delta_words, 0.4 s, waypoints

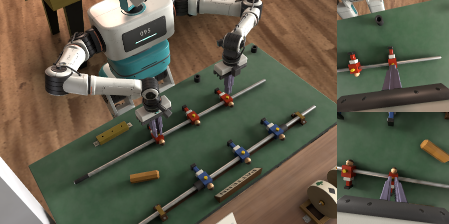R -119 1124 811, 1 100 0, -84 1 -55, 11. L 179 1092 993, 0 100 0, 85 0 53, 0. Base. Camera 1172, -5 77 63, 100 7 0

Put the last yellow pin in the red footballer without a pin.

R left 1 up 1 tipaway 0 open 11 L up 1 away 1 ccw 1 open 1 B500500500
